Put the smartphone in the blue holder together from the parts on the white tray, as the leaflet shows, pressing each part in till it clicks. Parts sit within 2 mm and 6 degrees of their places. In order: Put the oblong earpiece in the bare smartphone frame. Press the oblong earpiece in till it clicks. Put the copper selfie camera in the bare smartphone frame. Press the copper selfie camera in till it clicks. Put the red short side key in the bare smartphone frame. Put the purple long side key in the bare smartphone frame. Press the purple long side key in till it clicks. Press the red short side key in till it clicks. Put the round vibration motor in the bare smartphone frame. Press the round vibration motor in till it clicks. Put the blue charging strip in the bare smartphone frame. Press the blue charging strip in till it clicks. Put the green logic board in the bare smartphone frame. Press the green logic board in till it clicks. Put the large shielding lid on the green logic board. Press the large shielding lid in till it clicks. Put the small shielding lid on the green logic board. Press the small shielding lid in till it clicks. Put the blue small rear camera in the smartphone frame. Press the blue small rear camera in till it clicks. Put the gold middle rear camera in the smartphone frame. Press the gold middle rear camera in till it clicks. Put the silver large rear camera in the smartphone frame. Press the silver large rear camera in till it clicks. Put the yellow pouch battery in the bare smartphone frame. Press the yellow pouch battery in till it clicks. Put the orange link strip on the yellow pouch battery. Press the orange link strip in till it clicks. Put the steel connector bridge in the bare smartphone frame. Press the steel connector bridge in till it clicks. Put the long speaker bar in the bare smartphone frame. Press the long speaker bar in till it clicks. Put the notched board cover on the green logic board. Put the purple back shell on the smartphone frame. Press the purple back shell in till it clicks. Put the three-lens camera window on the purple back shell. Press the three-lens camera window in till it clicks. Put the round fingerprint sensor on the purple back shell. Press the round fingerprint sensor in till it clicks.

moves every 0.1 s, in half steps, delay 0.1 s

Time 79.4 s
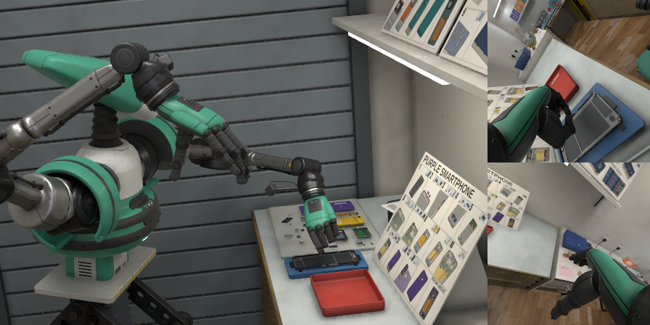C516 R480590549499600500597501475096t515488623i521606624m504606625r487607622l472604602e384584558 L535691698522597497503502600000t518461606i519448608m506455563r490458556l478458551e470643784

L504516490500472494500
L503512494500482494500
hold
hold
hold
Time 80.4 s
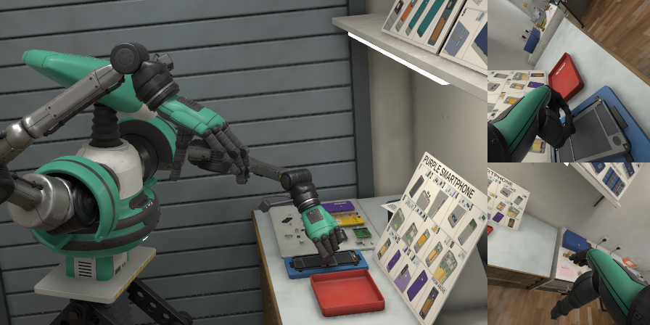C516 R480590549499600500597501475096t515488623i521606624m504606625r487607622l472604602e384584558 L536696695527596502483503599000t518461606i519448608m506455563r490458556l478458551e469644784

L497506500
L494504500
L493502499499498501500
L497502500499498516500
L501502501498500528500
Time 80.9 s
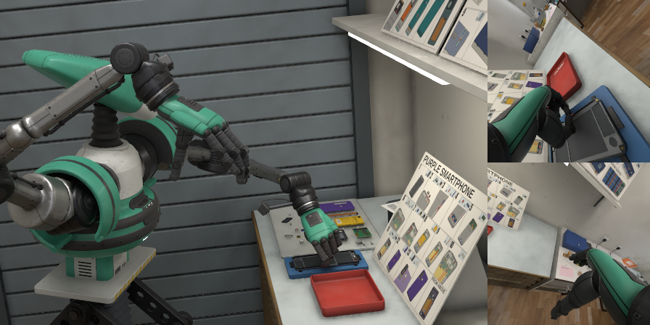C516 R480590549499600500597501476096t515488623i521606624m504606625r487607622l472604602e384584558 L536698695527596502483503598000t518461606i519448608m506455563r490458556l478458551e469644784

L506502500498502538500
L506504500497500536500
L503502500498500523500
L500500500499500510500
hold
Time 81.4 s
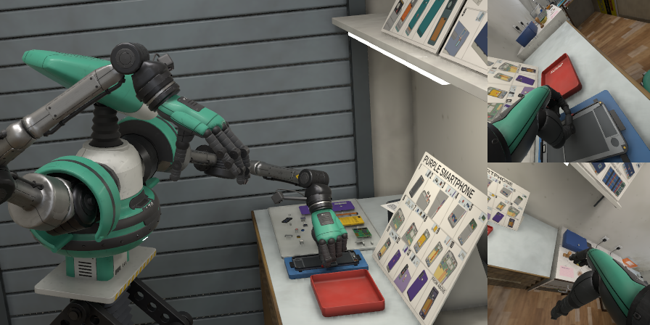C516 R480590549499600500597501475096t515488623i521606624m504606625r487607622l472604602e384584558 L535698695501600500482500598000t518460606i519448608m506455563r490458556l478458551e474648778

hold
L500502500
L500504500
L500506500
L500508500
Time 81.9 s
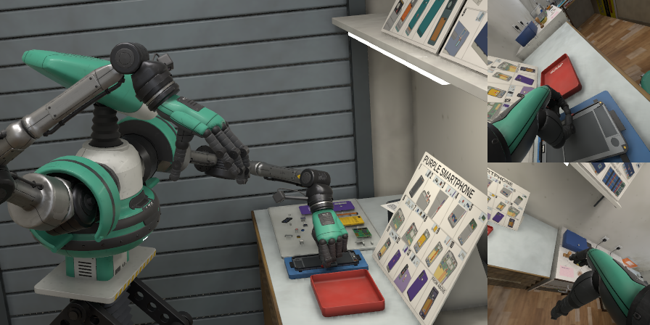C516 R480590549499600500597501476096t515488623i521606624m504606625r487607622l472604602e384584558 L535699695500600500482500598000t518461606i519448608m506455563r490458556l478458551e474648778

hold
L501510501
hold
hold
hold
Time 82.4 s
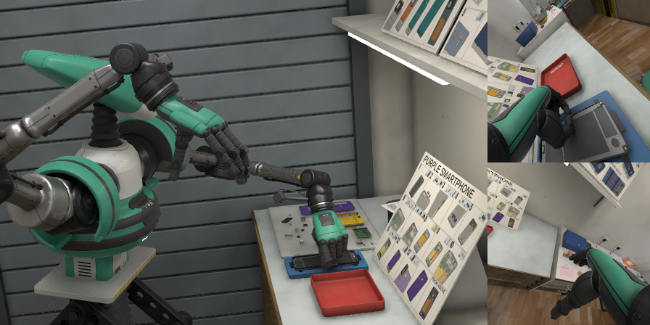C516 R480590549499600500597501475096t515488623i521606624m504606625r487607622l472604602e384584558 L535699695500600499482501598000t518461606i519448608m506455563r490458556l478458551e474648778

L499504501
L499500501t501491496i501508496
Lt500497498i500502499
Lt500500499i500499501
Lt500501499i500497501
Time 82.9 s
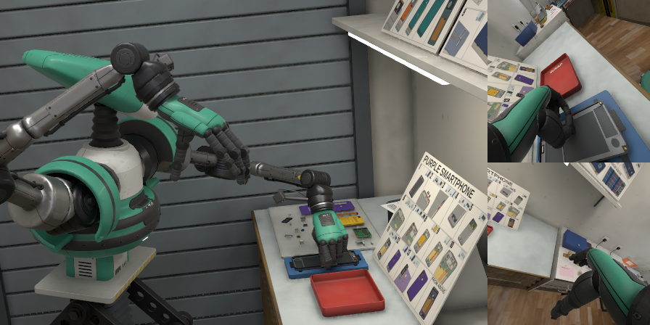C516 R480590549499600500597501476096t515488623i521606624m504606625r487607622l472604602e384584558 L535699695500600500482500598000t518461607i519449607m506455563r490458556l478458551e474648778

Lt500502499i499497501
Lt500503500i499496501m500500501r500500501
Lt500502500i499495500m500500502r500502503l500500503
Lm500503505r500502506l501502505
L500498500m500502508r500501504l500501503
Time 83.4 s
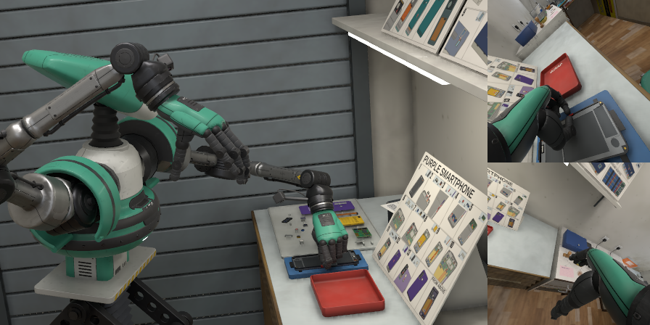C516 R480590549499600500597501475096t515488623i521606624m504606625r487607622l472604602e384584558 L535699695500600500482500598000t518464606i519444608m506455563r490458557l478458552e474648778

L500492500m500500504l500502504
L500486500m500500502r500500502l501502503
L500478500m500500502l501501503
L500474500m500500502r500500502
L500470500m500500502r500500502l500500501
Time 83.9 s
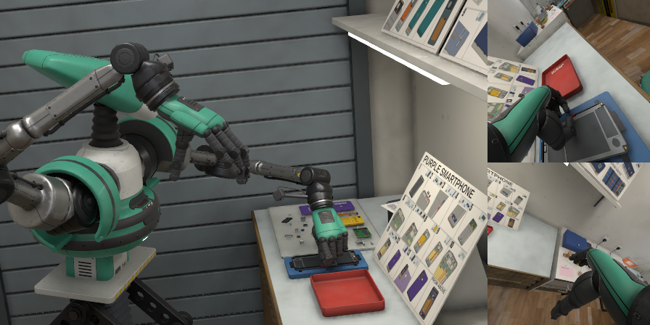C516 R480590549499600500597501475096t515488623i521606624m504606625r487607622l472604602e384584558 L535697695500600500482500598000t518464606i518441608m506457570r490460563l479461558e474647778

L499472501m500500502r500500502l500500501
L500482500m500500502r500500502
Lm500500502
L500500500
hold
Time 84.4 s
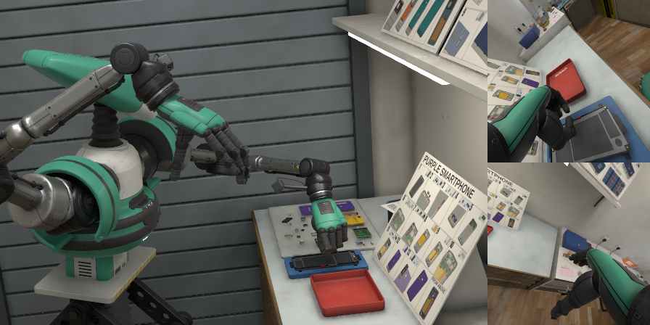C516 R480590549499600500597501475096t515488623i521606624m504606625r487607622l472604602e384584558 L535691695500600500482500598000t518464606i518441608m506457573r490460566l479461559e475646778

L499498504m500499501
L504494522
L512492546500502500500
L519494574
L523496591500504500500
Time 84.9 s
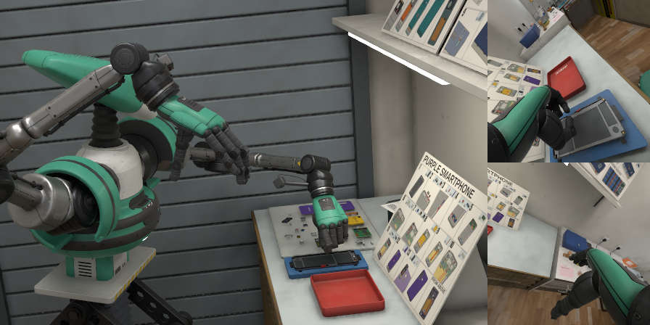C516 R480590549499600500597501476096t515488623i521606624m504606625r487607622l472604602e384584558 L537690701500600500483500599001t518464606i518441608m507456574r490460566l479461560e473644780

L526500602500504500500
L526504602500504500500
L523510597501504501500
L521518587501504501500
L516526560
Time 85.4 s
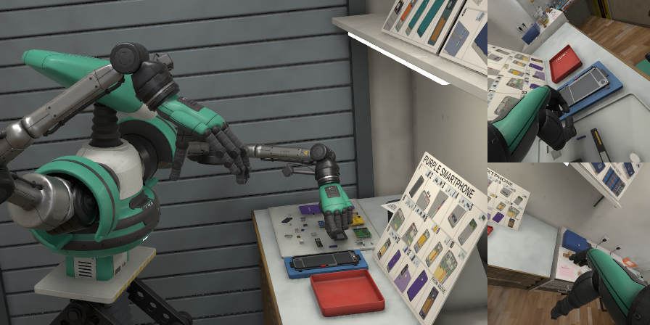C516 R480590549499600500597501475096t515488623i521606624m504606625r487607622l472604602e384584558 L543692726500600500486500599001t518464606i518441608m507456574r490460566l479461560e468640786

L509530535500502500500
L502522513
L502510504
hold
hold
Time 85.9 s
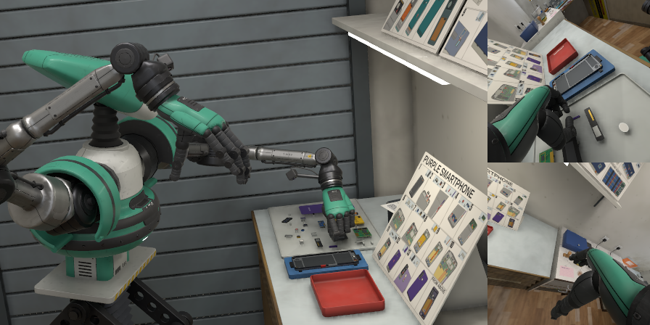C516 R480590549499600500597501476096t515488623i521606624m504606625r487607622l472604602e384584558 L545697733500600500488500599001t518464606i518441608m507456574r490460566l479461560e468640786

L500510497
L500520497
L501524499
L501520501501500499500
L500516500
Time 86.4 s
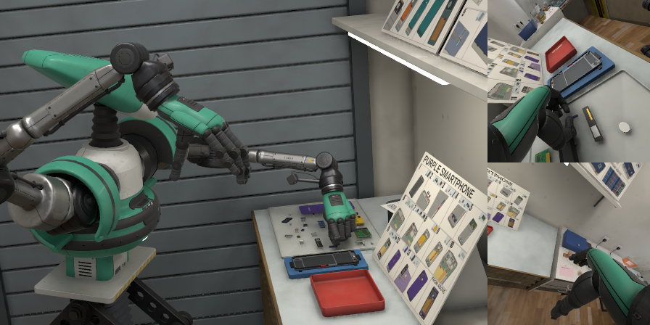C516 R480590549499600500597501475096t515488623i521606624m504606625r487607622l472604602e384584558 L545700733500600500487500599001t518464606i518441608m507456574r490460566l479461560e468642785

L499510499
hold
hold
L500500500
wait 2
L500500500
L499502501
hold
